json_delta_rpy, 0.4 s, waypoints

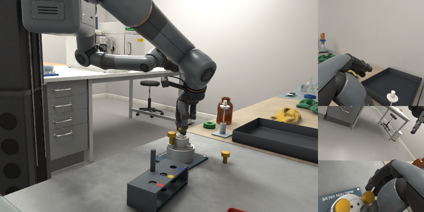R 452 -165 95, 0 -1 -100, -2 100 -1, 27, tips 17 25 123, 25 68 125, 6 69 125, -13 40 66. L 541 152 215, 43 -64 -64, -90 -29 -32, 96, tips 17 13 122, 29 -106 123, 6 -107 125, -18 -107 121. Base. Camera 342 -971 337, 4 98 -21, 100 -3 4

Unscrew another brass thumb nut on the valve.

{"right": {"position": {"x": -2.4, "y": 3.7, "z": -0.1}, "rotation": {"roll": 0.5, "pitch": 0.0, "yaw": -33.7}, "thumb": {"thumb_x": 0.1, "thumb_y": 0.7, "thumb_z": 0.0}, "index": {"index_x": -0.3, "index_y": -0.2, "index_z": 0.0}, "middle": {"middle_x": 0.0, "middle_y": -0.6, "middle_z": 0.0}, "ring": {"ring_x": -0.1, "ring_y": 0.0, "ring_z": 0.3}}, "left": {"position": {"x": 0.3, "y": 0.3, "z": 0.4}}}
